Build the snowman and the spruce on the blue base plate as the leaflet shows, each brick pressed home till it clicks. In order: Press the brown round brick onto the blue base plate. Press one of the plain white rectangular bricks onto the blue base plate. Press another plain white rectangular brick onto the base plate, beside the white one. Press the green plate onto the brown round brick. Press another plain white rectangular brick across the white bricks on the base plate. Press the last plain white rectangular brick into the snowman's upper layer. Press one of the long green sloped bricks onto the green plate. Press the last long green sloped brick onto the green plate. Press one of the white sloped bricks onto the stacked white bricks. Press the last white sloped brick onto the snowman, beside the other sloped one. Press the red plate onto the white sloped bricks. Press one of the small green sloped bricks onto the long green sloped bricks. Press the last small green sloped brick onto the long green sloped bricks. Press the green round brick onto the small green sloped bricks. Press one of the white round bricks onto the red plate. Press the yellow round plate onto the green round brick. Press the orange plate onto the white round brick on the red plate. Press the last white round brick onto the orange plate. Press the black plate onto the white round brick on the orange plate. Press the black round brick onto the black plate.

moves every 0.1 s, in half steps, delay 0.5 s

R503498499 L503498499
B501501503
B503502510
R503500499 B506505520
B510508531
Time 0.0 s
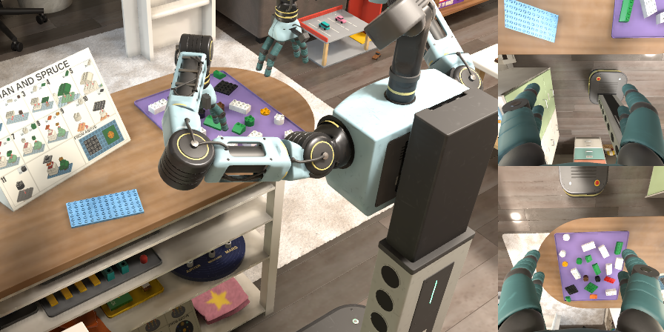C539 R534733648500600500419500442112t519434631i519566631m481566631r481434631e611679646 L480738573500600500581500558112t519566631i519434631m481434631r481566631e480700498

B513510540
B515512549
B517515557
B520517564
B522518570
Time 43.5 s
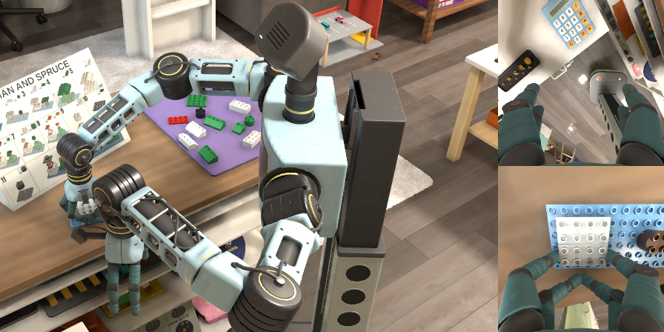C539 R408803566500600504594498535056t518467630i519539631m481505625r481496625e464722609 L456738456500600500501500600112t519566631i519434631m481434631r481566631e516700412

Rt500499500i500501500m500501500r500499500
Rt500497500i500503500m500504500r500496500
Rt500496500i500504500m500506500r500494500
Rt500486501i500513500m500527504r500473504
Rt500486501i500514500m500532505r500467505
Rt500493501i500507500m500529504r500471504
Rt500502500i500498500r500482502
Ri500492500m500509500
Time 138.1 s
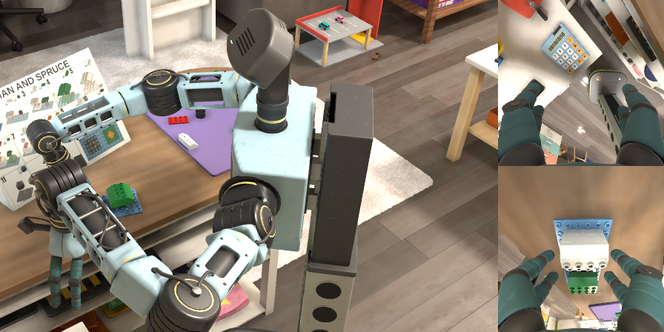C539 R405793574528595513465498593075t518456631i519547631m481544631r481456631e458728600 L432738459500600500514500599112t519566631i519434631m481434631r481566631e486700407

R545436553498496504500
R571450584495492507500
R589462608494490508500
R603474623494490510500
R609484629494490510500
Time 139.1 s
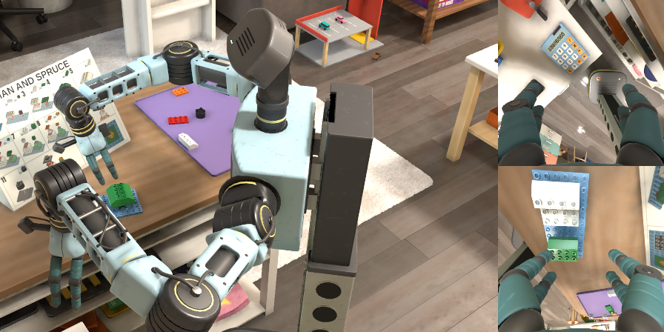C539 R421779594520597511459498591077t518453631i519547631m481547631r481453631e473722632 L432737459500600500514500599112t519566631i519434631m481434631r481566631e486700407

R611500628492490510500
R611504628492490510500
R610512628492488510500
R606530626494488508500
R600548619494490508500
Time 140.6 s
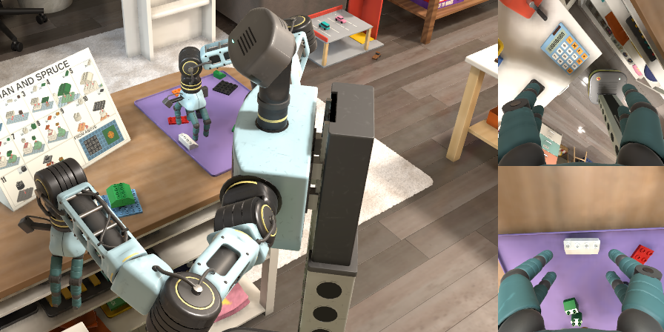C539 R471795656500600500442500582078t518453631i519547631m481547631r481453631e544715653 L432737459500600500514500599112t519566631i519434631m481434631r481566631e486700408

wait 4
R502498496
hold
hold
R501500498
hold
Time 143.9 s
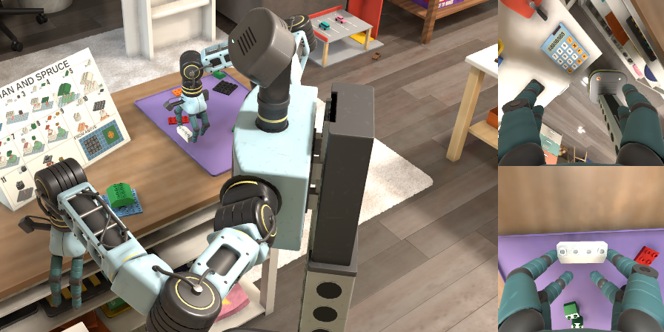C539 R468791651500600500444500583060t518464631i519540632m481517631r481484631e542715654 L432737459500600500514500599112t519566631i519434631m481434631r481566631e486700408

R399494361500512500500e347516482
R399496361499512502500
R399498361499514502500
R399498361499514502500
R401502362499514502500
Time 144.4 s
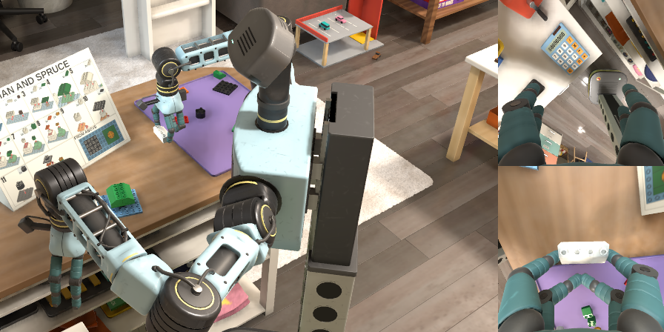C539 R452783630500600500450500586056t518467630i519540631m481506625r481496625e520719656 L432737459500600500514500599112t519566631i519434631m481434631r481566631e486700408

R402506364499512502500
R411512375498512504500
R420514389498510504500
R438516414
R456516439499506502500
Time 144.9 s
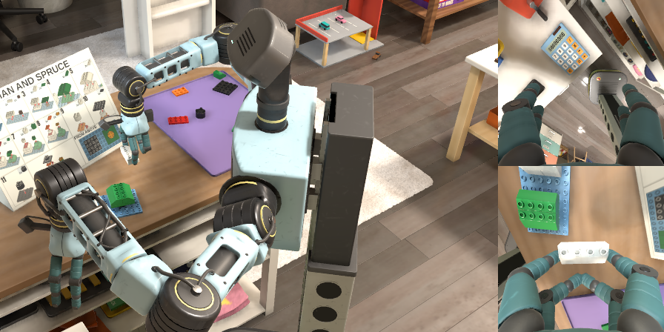C539 R430782601501600500458500591056t518467630i519540631m481506625r481496625e490722647 L432737459500600500514500599112t519566631i519434631m481434631r481566631e486700408

R475516466
R487512484
R495508496
hold
hold
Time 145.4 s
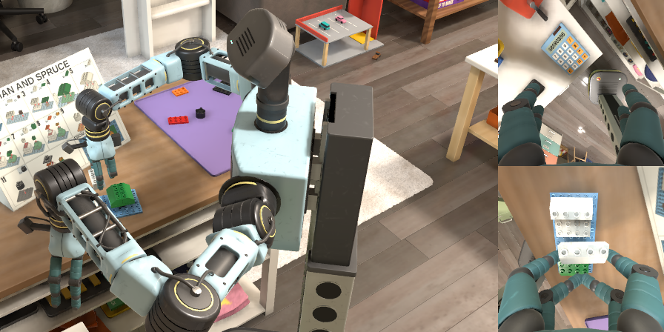C539 R416785581501600500464500593056t518467630i519540631m481506625r481496625e472724631 L432738459500600500514500599112t519566631i519434631m481434631r481566631e486700407

R504500502499500502500
hold
hold
hold
hold
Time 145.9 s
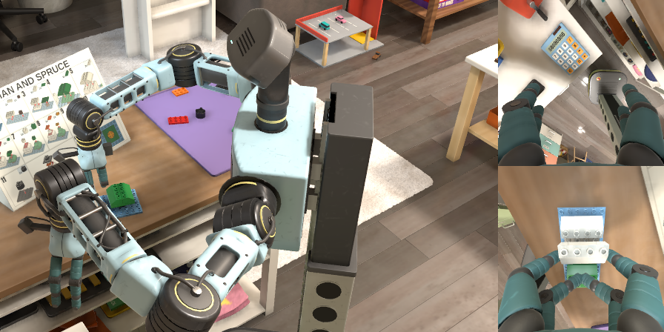C539 R413787578501600500465500594056t518467630i519540631m481506625r481496625e470725628 L432737459500600500514500599112t519566631i519434631m481434631r481566631e486700407

hold
R501498503
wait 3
R504504500501500509500
R506510496500500515500
R506522496500500515500
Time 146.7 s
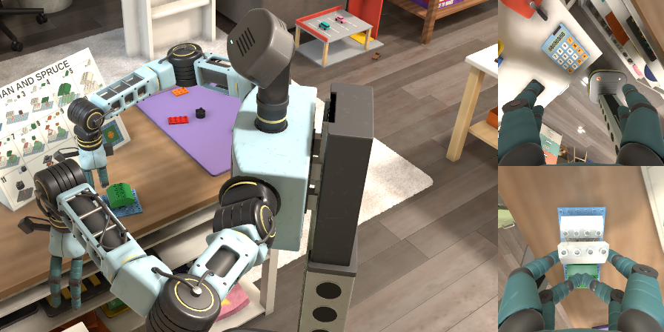C539 R413787578500600500465500594056t518467630i519540631m481506625r481496625e471725629 L432738459500600500514500599112t519566631i519434631m481434631r481566631e486700407

R503532497
R501532498
R500524500
R500514500
hold
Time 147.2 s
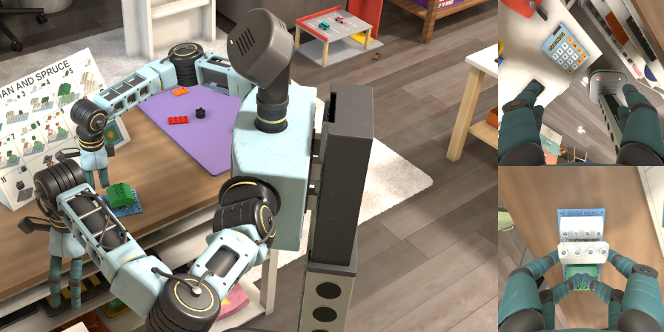C539 R414789578494600500465498594056t518467630i519540631m481506625r481496625e472726630 L432737459500600500514500599112t519566631i519434631m481434631r481566631e486700407

hold
hold
hold
R502500501501502498500
R502502501502502496500
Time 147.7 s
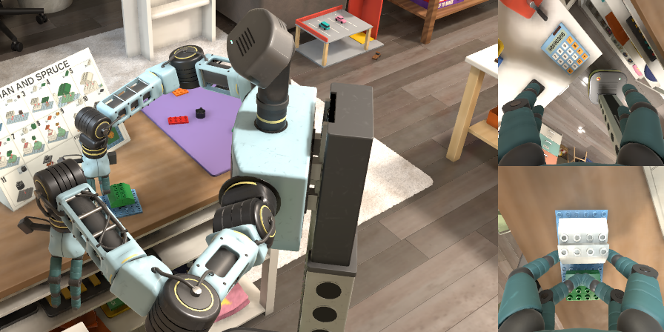C539 R413793577493600500465497594056t518467630i519540631m481506625r481496625e472728630 L432738459500600500514500599112t519566631i519434631m481434631r481566631e486700407

R502504501
R502508501
R502512501
R502518501
R502524501
R504528502
R503530503
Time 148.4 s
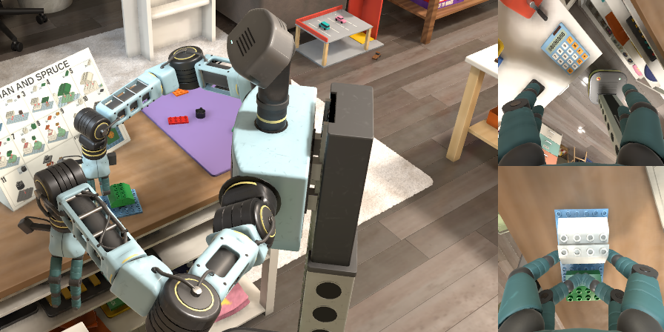C539 R413793577494600501466497594056t518467630i519540631m481506625r481496625e472728629 L432738459500600500514500599112t519566631i519434631m481434631r481566631e486700407

R503526503
R501514503
R501502503
hold
R501502503
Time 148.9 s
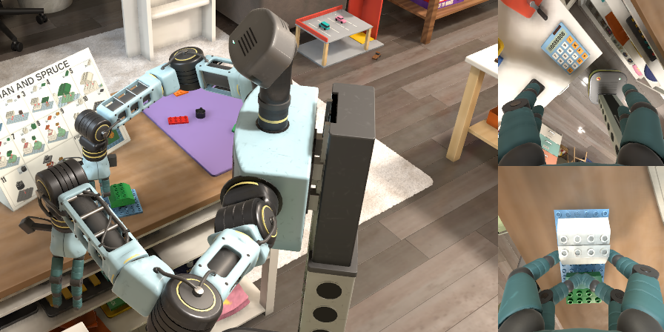C539 R414795577493600501466497594056t518468630i519541631m481506625r481496625e472729629 L432737458500600500514500599112t519566631i519434631m481434631r481566631e486700408

hold
hold
R502500501500500500500
hold
hold
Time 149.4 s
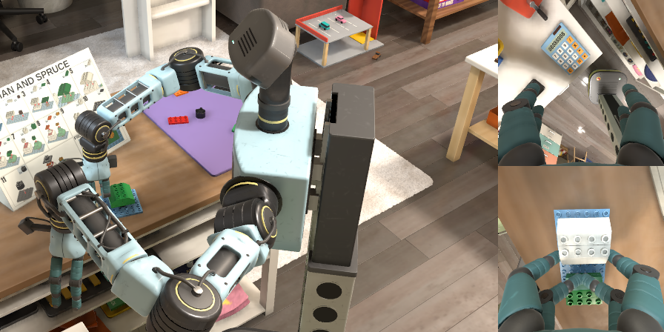C539 R413795577494600501466497594056t518468630i519541631m481506625r481496625e472729629 L432738459500600500514500599112t519566631i519434631m481434631r481566631e486700408

hold
R502498501
hold
Rm500476483
Rm500477483r500523482
Rt501530490i500450482m500478484r500521484
R502500501t500515497i500474496m500490494r500509494
Rt500499500i500501500m500504500r500496500
Rt499498500i500502500m500506500r500494500
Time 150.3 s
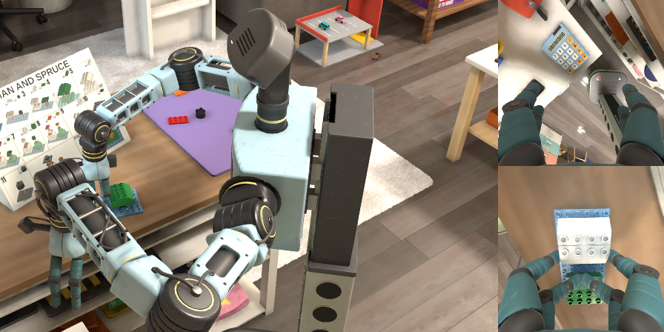C539 R413795577494600500466497594056t518468630i519541631m481506625r481496625e472728629 L432737459500600500514500599112t519566631i519434631m481434631r481566631e486700407

Rt500496500i500504500m500508501r500493501
Rt500489501i500511500m500522504r500478504
Rt500483500i500516499m500531505r500467505
Rt500490500i500509499m500528504r500470504
Rt501499500i500500499m500519502r500480502
Ri500493501r500490501
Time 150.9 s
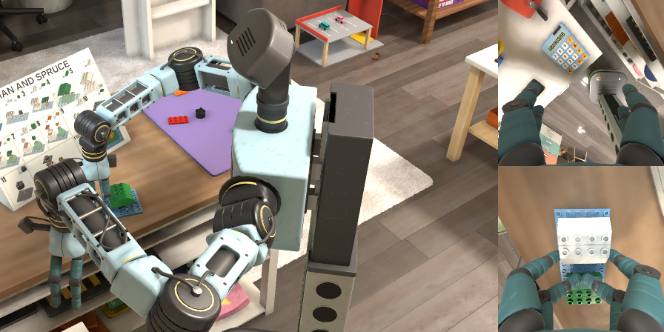C539 R413795577494600501466497594062t518465630i519544631m481511626r481491625e472728629 L432737459500600500514500599112t519566631i519434631m481434631r481566631e486700407

Ri500490500m500505500
Ri500491500
Ri500494500m500501500r500499500
hold
hold
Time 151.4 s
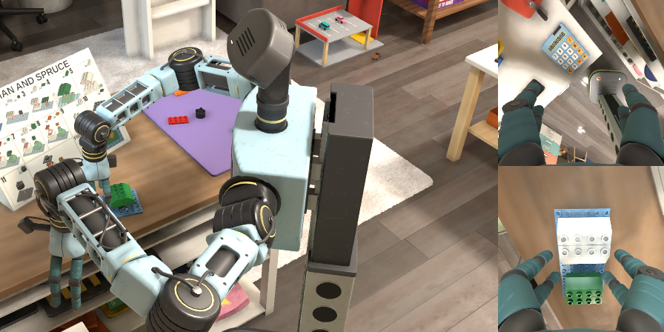C539 R413795577494600501466497594082t519454631i519553631m481542631r481458631e472728629 L432737459500600500514500599112t519566631i519434631m481434631r481566631e486700407

R501482503
R501466503501500498500
R501452503
R502448501
R502460501
R502476501
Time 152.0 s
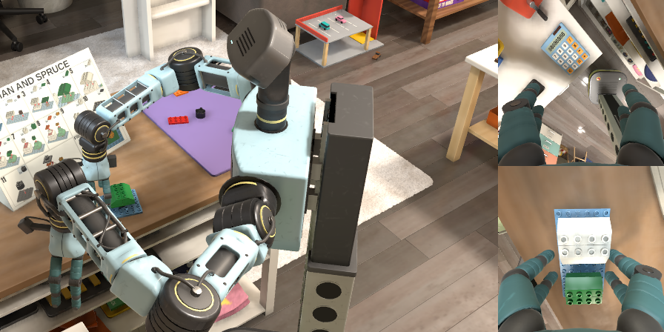C539 R413795577494600501466497594073t519455631i519544631m481545631r481456631e472728629 L432738459500600500514500599112t519566631i519434631m481434631r481566631e486700407

hold
hold
hold
hold
Rt500497501i500503501m500503501r500497500
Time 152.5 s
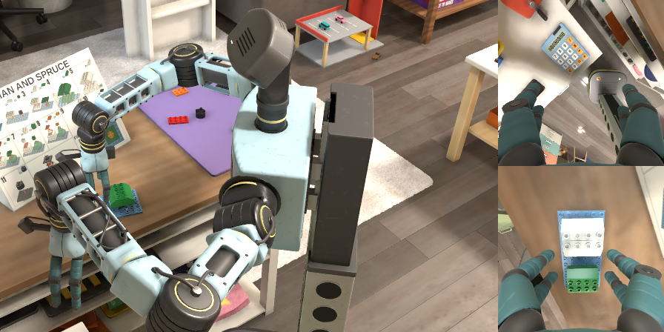C539 R413786577495600501466497594073t519455631i519544631m481545631r481456631e471725630 L432738459500600500514500599112t519566631i519434631m481434631r481566631e486700407

Rt500490502i500510501m500510501r500490501
Rt500483501i500517501m500517501r500483501
Rt500484500i500518500m500518500r500481500
Rt500488499i500514499m500513499r500487499
Ri500507499
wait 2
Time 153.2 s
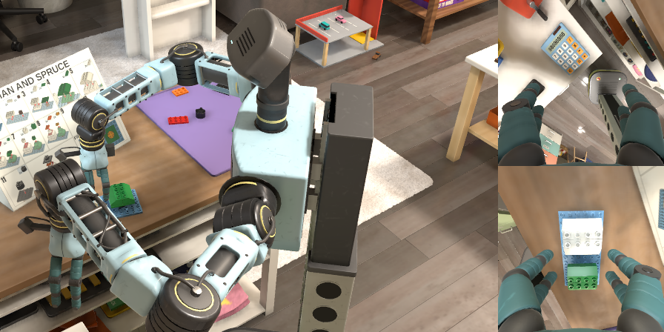C539 R413786577495600501466497594091t519445632i519553632m481553632r481447632e471725630 L432738459500600500514500599112t519566631i519434631m481434631r481566631e486700407

R515484532498502499500t500506500i500494500m500495500r500505500
R531470567t500513500i500488500m500488500r500511500
R548464609498504499500r500511500
R560466637499506497500t500510499i500490499m500490499r500510499
R566476655t500510499i500490499m500490499r500510499
R570484661502508496500t500511496i500489498m500489498r500510499
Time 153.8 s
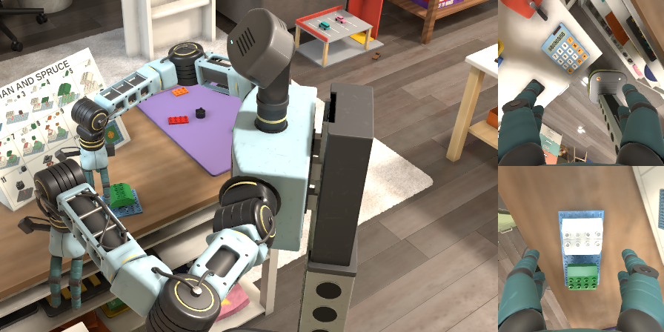C539 R413786577495600501466497594112t519434631i519566631m481566631r481435631e472725630 L432738459500600500514500599112t519566631i519434631m481434631r481566631e486700407

R571492663t500512489i500488491m500488492r500511492
R573496664502508496500t500518483i500486486m500486486r500513487
R572498666500506496500t500515485i500484483m500484483r500517483
R574500667500508496500t501511489i500487486m500487486r500514486
R574500667500508496500t501503496i500491490m500490490r500510489
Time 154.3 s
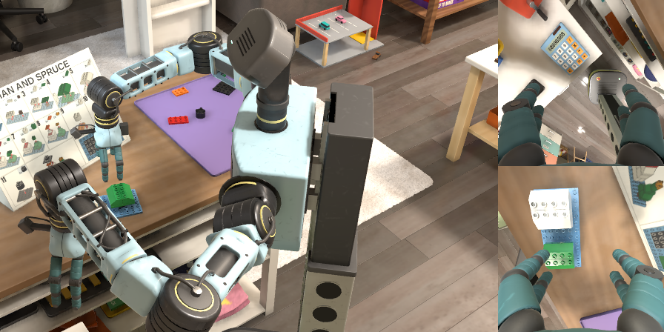C539 R422780600495600500469499595081t519452631i519549631m481550631r481450631e490722646 L432737459500600500514500599112t519566631i519434631m481434631r481566631e486700407

R572500666502508496500t500502497i500497496m500497496r500503495
R573502664502506496500t500502498i500498497m500498497r500502497
R573508664502506496500t500501499i500498499m500498499r500502499
R572524660502506496500t500506497i500490495m500490495r500510495
R569542652501506498500t500502499i500496499m500496499r500504499
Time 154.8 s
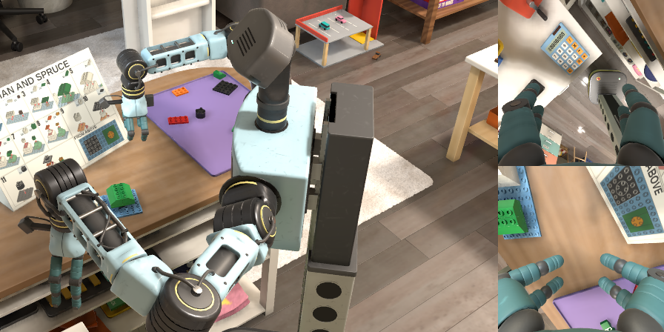C539 R437780635497600500474500597037t519474611i519527612m481527612r481472613e513720655 L432737459500600500514500599112t519566631i519434631m481434631r481566631e486700407

R560560633501506498500t500499500i500501500m500501500r500499500
R550570609
R535568577503504499500
R522558550
R513542527
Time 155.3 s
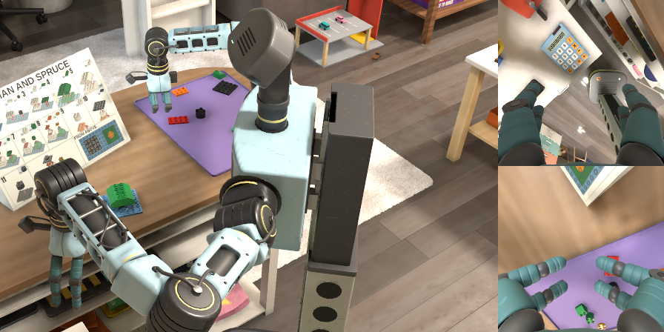C539 R451783666499600499478501598026t519478608i519520608m481520608r481479608e526718656 L432737459500600500514500599112t519566631i519434631m481434631r481566631e486700408

R506524511
hold
R503504499
hold
R501500498
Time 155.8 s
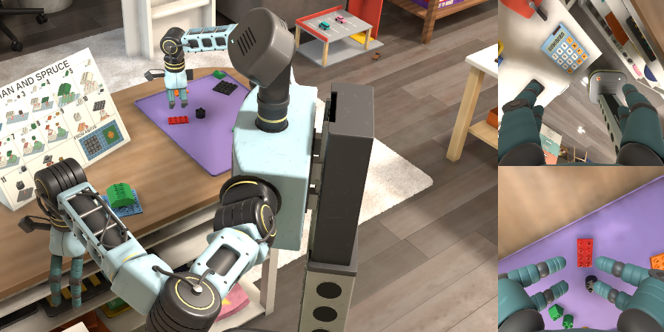C539 R457794682500600499480501598033t519475609i519524609m481524609r481475610e526719656 L432737459500600500514500599112t519566631i519434631m481434631r481566631e486700408

hold
hold
hold
hold
R502498496
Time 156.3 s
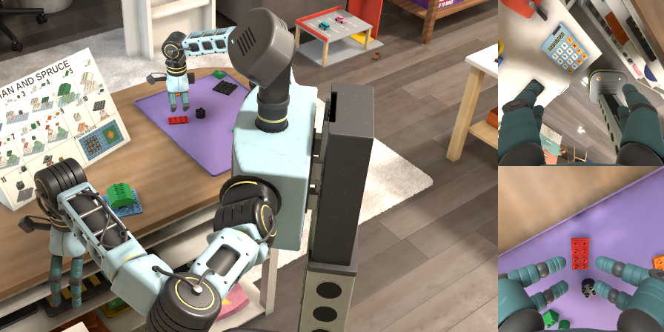C539 R458797682500600500480500598033t519475609i519524609m481524609r481475610e526719656 L432737459500600500514500599112t519566631i519434631m481434631r481566631e486700408

hold
hold
R501498498
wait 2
R503524499t500505500i500495500m500495500r500504500
R503548497
R503562497r500504500
R503558497t500502499i500497499m500497499r500504499
R503544499t500501500i500499500m500499500r500502500
R503528499
hold
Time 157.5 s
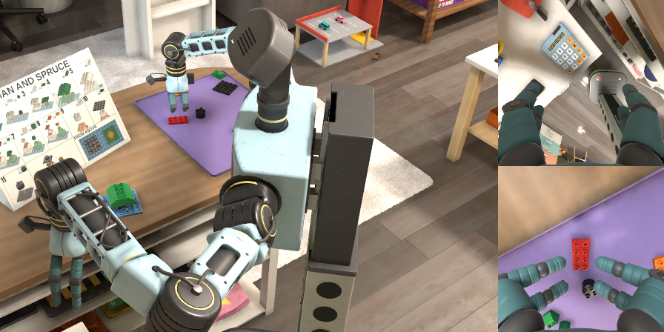C539 R458798682500600500481500598029t519477609i519523609m481523609r481477610e525720656 L432737459500600500514500599112t519566631i519434631m481434631r481566631e486700408

hold
hold
hold
Rt500505500i500495500m500495500r500505500
hold
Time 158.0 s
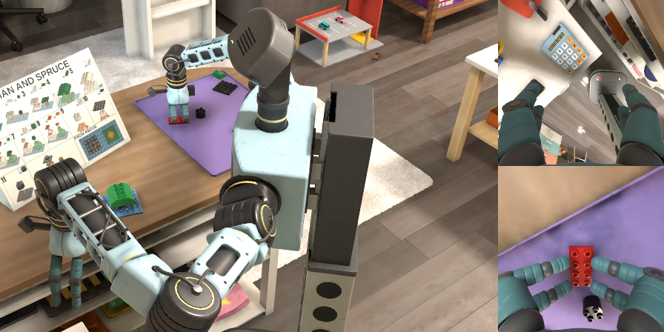C539 R458808682500600500480500598023t519480609i519519609m481519609r481481609e523722656 L432737459500600500514500599112t519566631i519434631m481434631r481566631e486700408

Rt500505500i500495500m500495500r500505500
Rt500499500m500501500r500500499
Rt500501499i500498499m500497498r500503498
Rt500502498i500497497m500496497r500504497
Rt500503498i500497497m500495497
R501496498t500503498i500496497r500505497
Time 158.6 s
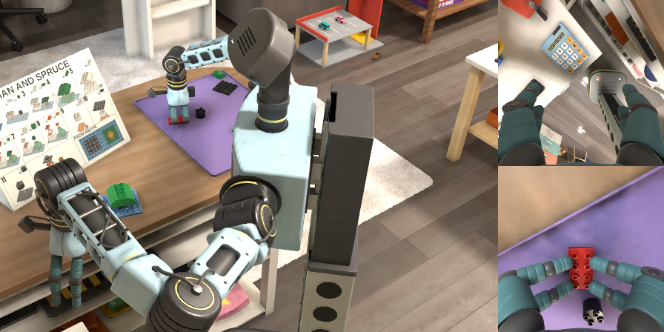C539 R458808682500600500480500598015t519485609i519516609m481516609r481484610e523722656 L432737459500600500514500599112t519566631i519434631m481434631r481566631e486700408

R501492498t500504498i500495497m500495497
R501482498m500494497r500506497
R503472499
R503450499
R500428496500502500500
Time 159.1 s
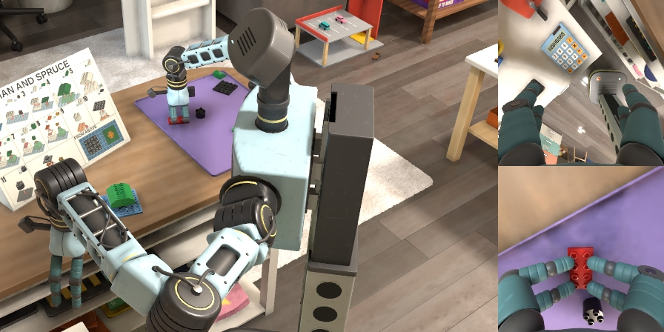C539 R458808682500600500480500598014t519485609i519515609m481515609r481485609e523722656 L432737459500600500514500599112t519566631i519434631m481434631r481566631e486700408

R491414479500508500500
R481412457500516500500i500494496m500493496r500507496
R464416425500528500500t500505497i500493495m500492495r500508495
R452424396500540500500i500492495
R440440373500548500500
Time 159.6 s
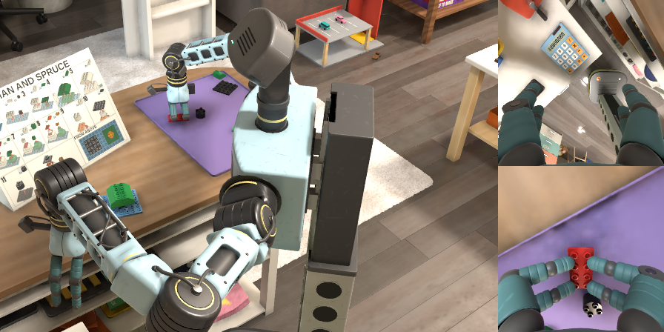C539 R458803682500600500480500598014t519485609i519515609m481515609r481485609e525720656 L432737459500600500514500599112t519566631i519434631m481434631r481566631e486700408

R434458362498552499500m500491494r500509494
R430474356498554499500
R429486352498554499500
R429494352500556500500
R430498350500556500500e408520481
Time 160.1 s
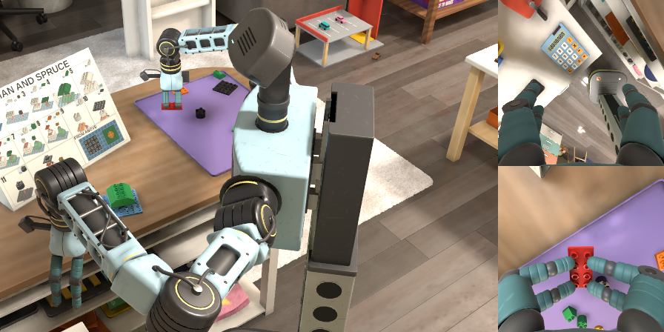C539 R451786668499600501500499600012t519486608i519514608m481515609r481485609e526718656 L432737459500600500514500599112t519566631i519434631m481434631r481566631e486700408

R429498352500556500500e400518474
R430498350497556501500e393518465
R429498352499556502500e392516458
R429498352499556502500
R429500352499556502500
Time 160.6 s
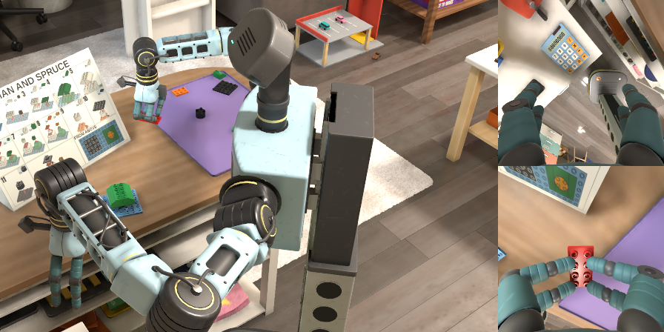C539 R438783642500600501532499595012t519486608i519514608m481515609r481485609e511722654 L432737459500600500514500599112t519566631i519434631m481434631r481566631e486700408

R429500352499558502500
R429502352499556502500
R433506353499556502500i500494497
R439510364499550502500
R448514381499546502500
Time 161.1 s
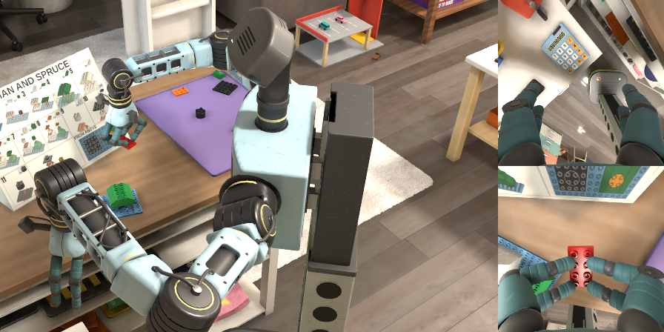C539 R424783614500600501565499576012t519486608i519514608m481515609r481485609e490725646 L432738459500600500514500599112t519566631i519434631m481434631r481566631e486700407

R458516409499536502500
R470516436499526502500
R483514463
R492512482
Rt500502499i500496498m500493495r500506496
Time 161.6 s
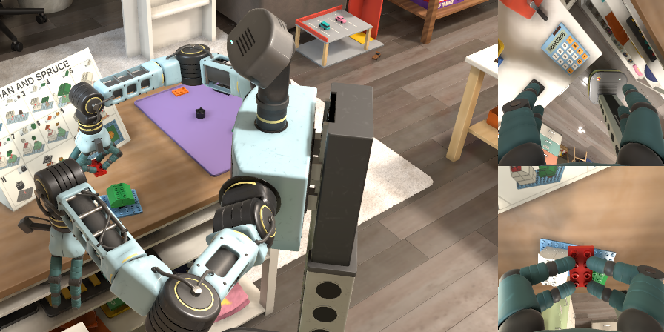C539 R409785583501600500589499545012t519486608i519514609m481515609r481485609e471728628 L432738459500600500514500599112t519566631i519434631m481434631r481566631e486700407

R500504500
hold
hold
hold
hold
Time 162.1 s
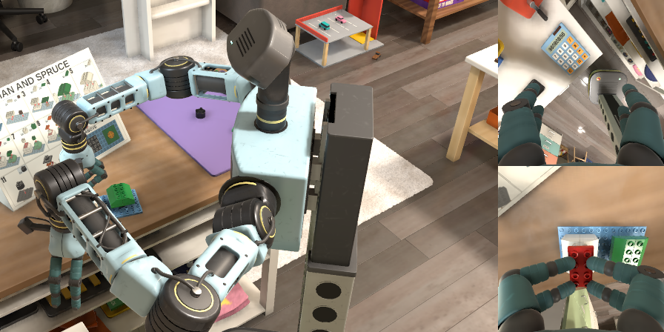C539 R405787575500600500594500535012t519486608i519514609m481515609r481485609e466730621 L432738459500600500514500599112t519566631i519434631m481434631r481566631e486700407

hold
R503498503
hold
R503500503
R503500503
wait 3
R502508501498502499500
R503518499496502498500
R503520499
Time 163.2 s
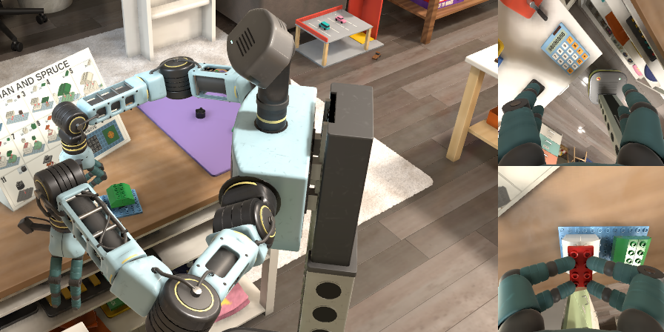C539 R405788575500600500594500535012t519486609i519514609m481515609r481485609e466730621 L432738459500600500514500599112t519566631i519434631m481434631r481566631e486700407

R503516499
R504510500498500499500t500502499r500507495
hold
R504502502
hold
hold
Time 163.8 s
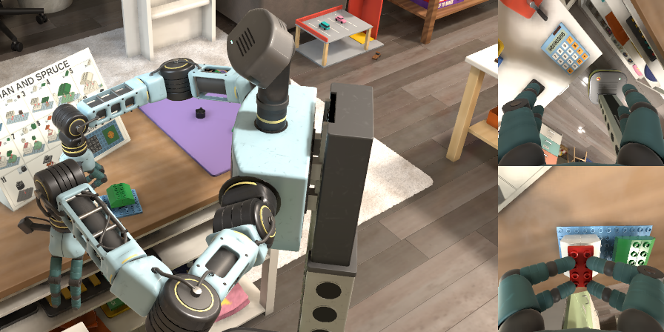C539 R405790575501600499594500534012t519486609i519514609m481515609r481485609e466731621 L432738459500600500514500599112t519566631i519434631m481434631r481566631e486700407

R502502501
hold
R503506499
R502508501
R502512501
R502518501
R502526501
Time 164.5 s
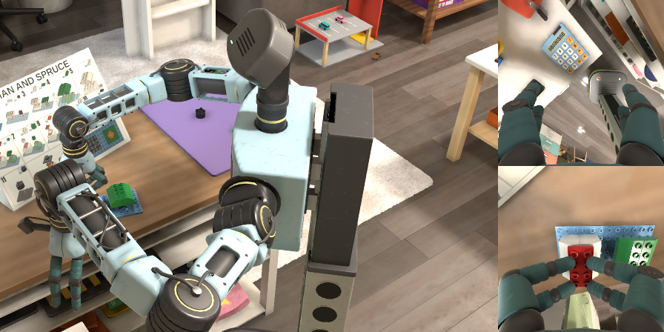C539 R405791575501600498594499534012t519486609i519514609m481515609r481485609e467732621 L432738459500600500514500599112t519566631i519434631m481434631r481566631e486700407

R502532501t500503499m500492494r500508494
R502532501t500504497i500494496m500492496r500508496
R502526501t500505497i500493496
R504512502
R504502502
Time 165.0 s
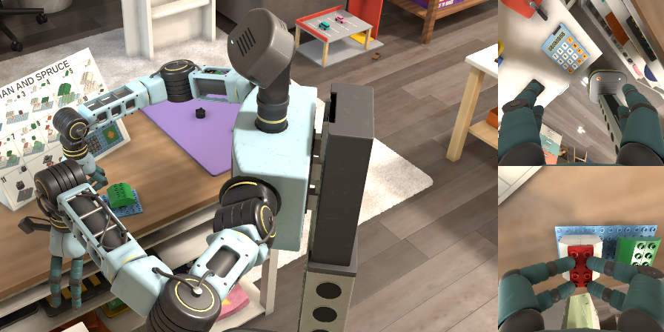C539 R405792575501600498594500534012t519486609i519514609m481515608r481485608e467732620 L432737459500600500514500599112t519566631i519434631m481434631r481566631e486700407

R504498502
hold
hold
hold
hold
